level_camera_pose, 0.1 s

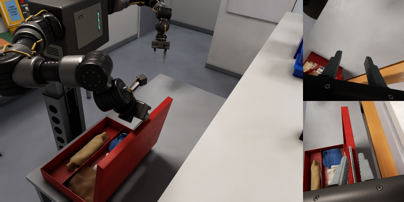R 5 513 603, 40 74 54, 84 -7 -53, 22. L 95 680 1334, -2 91 -41, 100 1 -2, 49. Base. Camera 941, 4 60 80, 100 -7 0
R501628401540574554584493447022 L524670584498591459600501498049 B500500500

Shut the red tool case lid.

R500629400
